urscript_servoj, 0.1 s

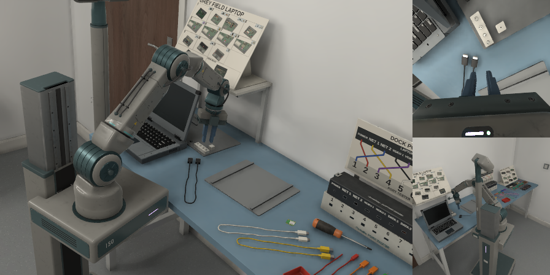R joints -81 42 9 84 -6 62 133, 88 558 104, -3 -13 -99, 66 74 -12, 20. Torso joints 490. Base. Camera 963 -824 1013, -47 74 -48, 82 57 8
servoj([-1.4080, 0.7356, 0.1636, 1.4611, -0.0979, 1.0880, 2.3155])
rq_move(208)
set_torso([0.490])
set_base([0.000, 0.000, 0.0000])

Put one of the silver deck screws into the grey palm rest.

servoj([-1.4226, 0.7774, 0.1658, 1.4119, -0.1118, 1.0590, 2.2985])
set_base([0.000, 0.000, 0.0003])
